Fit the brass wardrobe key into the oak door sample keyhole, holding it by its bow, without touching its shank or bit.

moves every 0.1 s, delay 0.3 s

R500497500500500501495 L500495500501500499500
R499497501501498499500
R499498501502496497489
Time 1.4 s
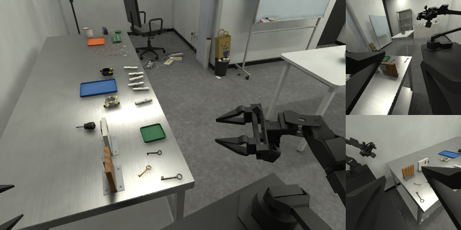C538 R528590350405522524522489597066 L418606311578509561554539425066

R496501503502493493500
R491506507502490490484
R484512511503486487500
R476520515504483485495
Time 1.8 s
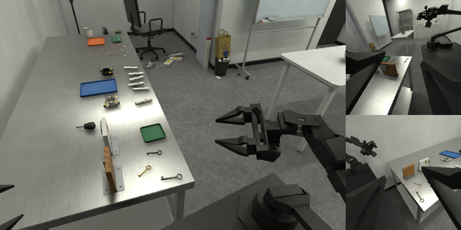C538 R528591350406525521519487597055 L418606311578509561554539425066

R469529519505482484500
R463537523505482483494
R460543525504483483500
R459546527503484484495
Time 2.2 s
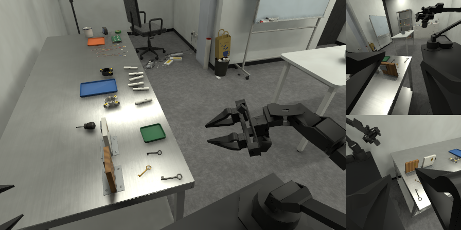C538 R523598354408539508501482598045 L418606311578509561554539425066

R460547528503486485500
R461547530504486486500
R461547530504487486500
R460548531503487486500
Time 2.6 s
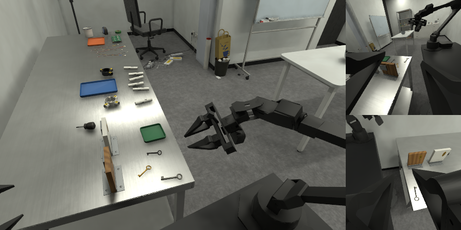C538 R511613361417556494479480596034 L418606311578509561554539425066

R461549530503487486500
R461550530503487487500
R462550529504486487500
R462551528503486487500
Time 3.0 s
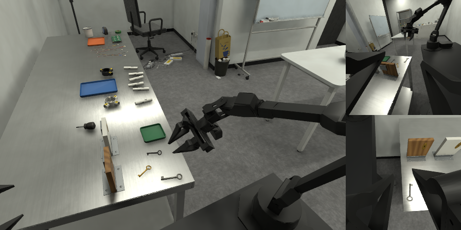C538 R499629370429568484462481591034 L418606311578509561554539425066

R462551526503485486500
R463552524503484485500
R465552522503484485500
R468550518503483484500
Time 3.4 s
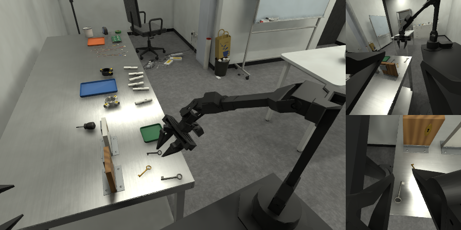C538 R489644377441578478449484584034 L418606311578509561554539425066

R474544515504483485500
R481535511503485487500
R488524508503488490500
R492514505502491493500
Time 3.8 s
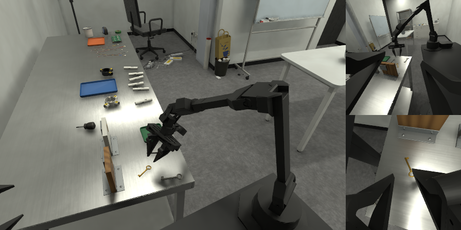C538 R479661384460587472433493574034 L418606311578509561554539425066

R494506503502494496500
hold
hold
hold
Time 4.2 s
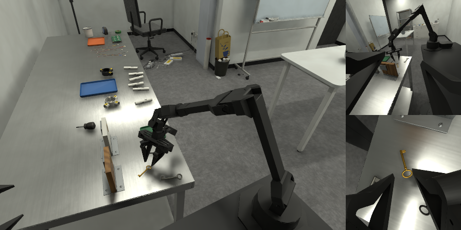C538 R476670386474592470424500565034 L418606311578509561554539425066

R496495501
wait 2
R496500500501499501500
R496505500501499502500
R495509500
R495510500501499502500
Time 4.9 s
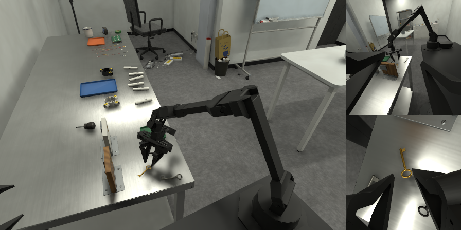C538 R476671386476592470422500563034 L418606311578509561554539425066

R497510500
R498509499
R498508499
R498507499
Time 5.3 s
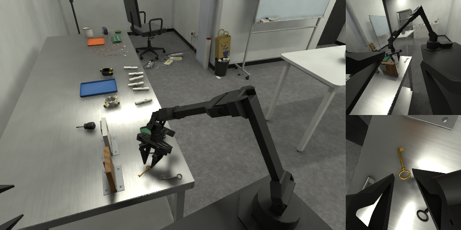C538 R475674386475592470422499562034 L418606311578509561554539425066

hold
hold
hold
R499500499501500501466
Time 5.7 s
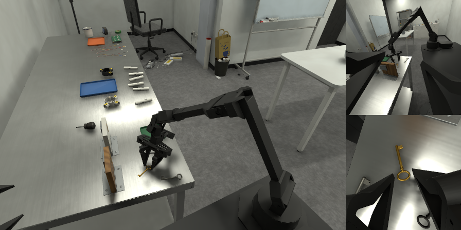C538 R475677386475592471422499562034 L418606311578509561554539425066

hold
hold
hold
hold
hold
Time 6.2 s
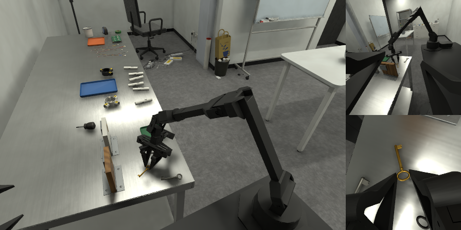C538 R475677387474592471422498562023 L418606311578509561554539425066

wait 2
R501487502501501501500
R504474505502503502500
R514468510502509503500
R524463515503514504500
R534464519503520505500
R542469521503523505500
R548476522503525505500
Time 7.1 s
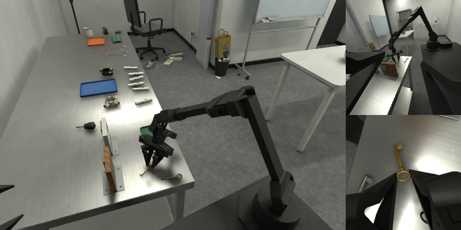C538 R479674388474592472426500567023 L418606311578509561554539425066

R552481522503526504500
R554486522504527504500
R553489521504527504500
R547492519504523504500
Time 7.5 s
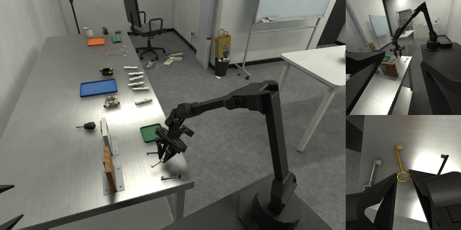C538 R494671393467592480445499583023 L418606311578509561554539425066

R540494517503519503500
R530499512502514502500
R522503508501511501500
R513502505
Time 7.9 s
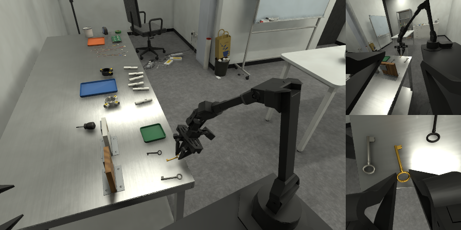C538 R508671397462592488465498594023 L418606311578509561554539425066

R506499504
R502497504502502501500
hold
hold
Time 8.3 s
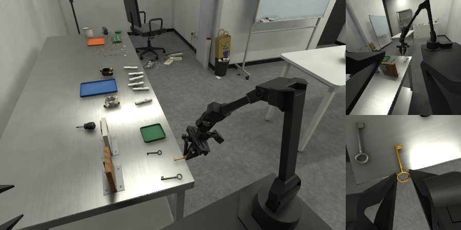C538 R515674399462592492475499597023 L418606311578509561554539425066

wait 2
R500499503
R500503503
R500505503
R501507502
hold
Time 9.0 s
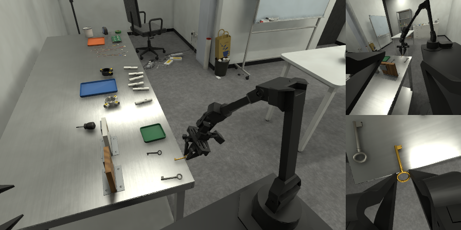C538 R515675400461592493476497597023 L418606311578509561554539425066

R501503501500501500517
hold
hold
hold
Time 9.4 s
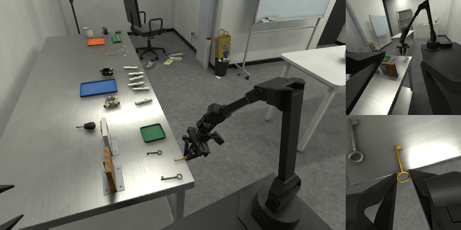C538 R515676400461592493476497597039 L418606311578509561554539425066

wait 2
R501500500499500503500
R502499499497500506500
R503499499494501510500
R504499498492501514500
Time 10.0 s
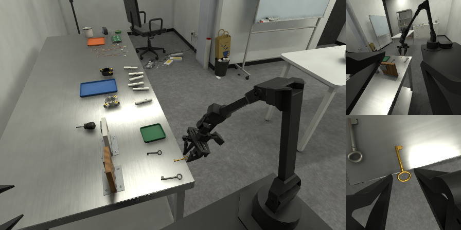C538 R516677400461592493476497597040 L418606311578509561554539425066

R505500498491502518500
R505500499490502520500
R504499502490503522500
R502498504490503523500
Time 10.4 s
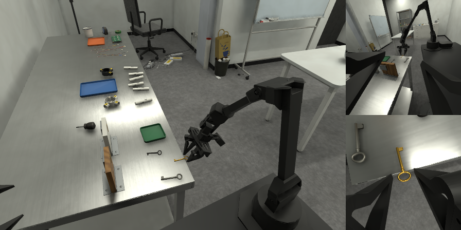C538 R516676400453588489475499597040 L418606311578509561554539425066

R501498504490503524500
R500498503490502524500
R500499504490502524500
R499499505490502524500
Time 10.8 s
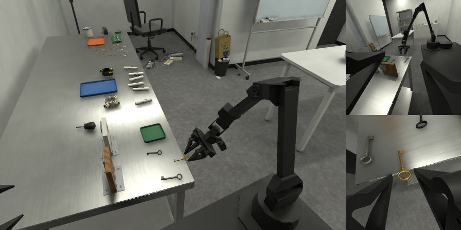C538 R517677399433572480475504597040 L418606311578509561554539425066

R499499505490502524500
R499500504491502524500
R498500504491502524500
R498500504491502524500
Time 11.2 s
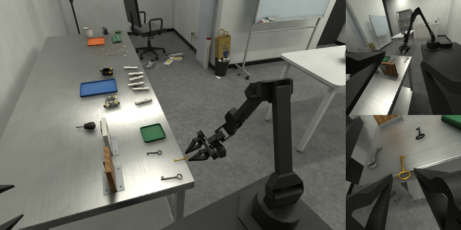C538 R518677399418550473474509596040 L418606311578509561554539425066

R498500504492502522500
R498499503493502519500
R498499503495502515500
R498499503497501511500
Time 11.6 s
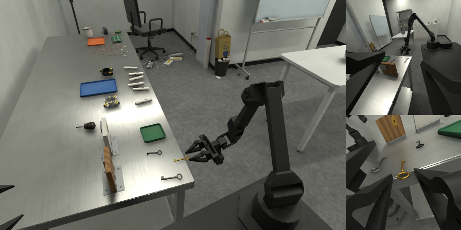C538 R517678399409528470473513595040 L418606311578509561554539425066

hold
R500498504
hold
hold
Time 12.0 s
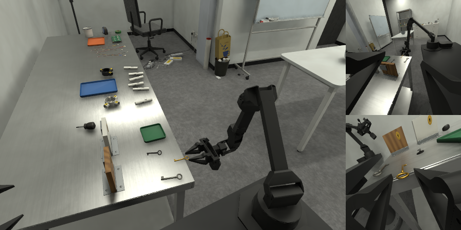C538 R517679398405509470471515595040 L418606311578509561554539425066

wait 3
R498499502501500502496
R496500500501500502492
R495500499
R495500499
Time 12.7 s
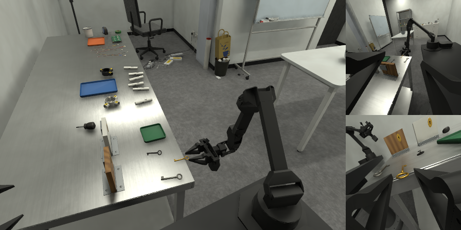C538 R517679398405508470471515595040 L418606311578509561554539425066

R496500499500499501500
hold
hold
R498498501500500501468
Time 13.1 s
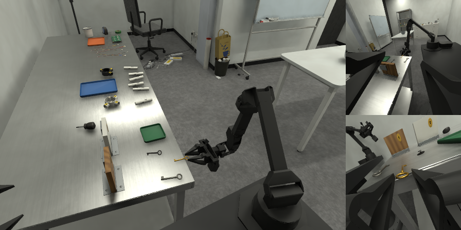C538 R516679398405507470471515595032 L418606311578509561554539425066

hold
hold
hold
hold
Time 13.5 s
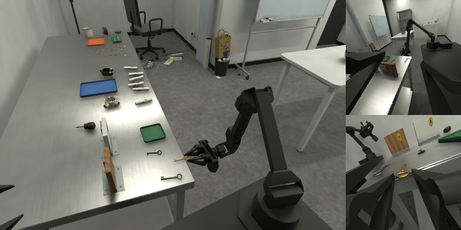C538 R515680397405507469471515594023 L418606311578509561554539425066

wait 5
R497486501501500501500
R495474500
R491461499496500500500
R487449500492501498500
R483446500486502496500
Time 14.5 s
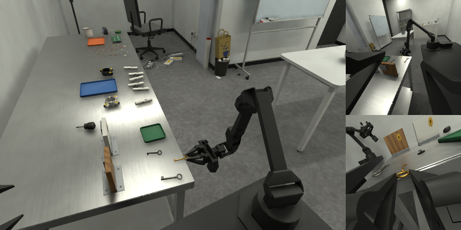C538 R515680397405507470471516594023 L418606311578509561554539425066

R479447499483502495500
R477451499482502494500
R475455498482502494500
R474459497481503494500
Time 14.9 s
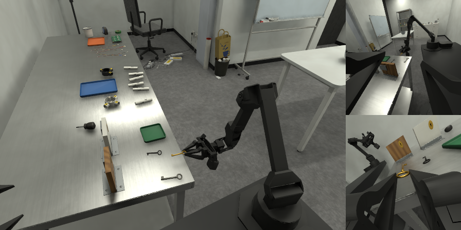C538 R512668396405506470473531591023 L418606311578509561554539425066

R472463495481503495500
R470467495481502495500
R467469496482502495500
R466473495482502495500
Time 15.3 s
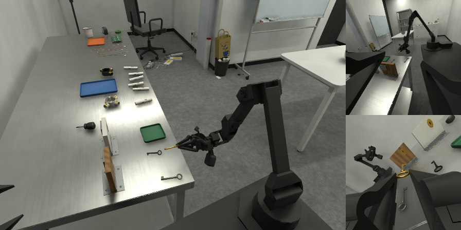C538 R503657395405507471480558579023 L418606311578509561554539425066

R466476495482502496500
R469481496485502497500
R474486497487502497500
R477489498489501498500
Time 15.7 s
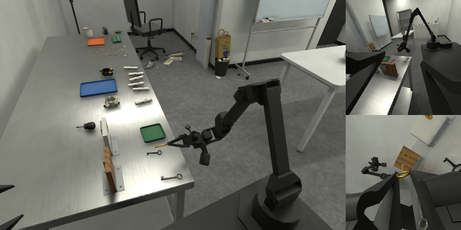C538 R495653392404507471486575564023 L418606311578509561554539425066

R478492499489501498500
R474493498487502497500
R469495496483502496500
R464498494480502494500
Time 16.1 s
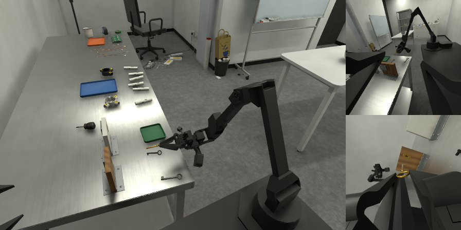C538 R487652390404507471492588548023 L418606311578509561554539425066

R460500492478502494500
R459502491478502494500
R459503491478502495500
R463503492480502495500
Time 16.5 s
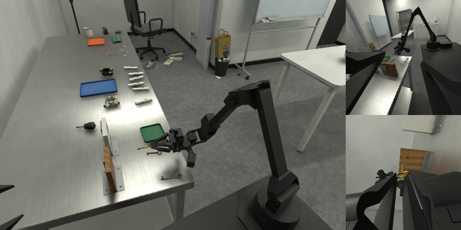C538 R479652388404507472498595531023 L418606311578509561554539425066

R467502493483502496500
R473500494
R479499496495501499500
R485498498
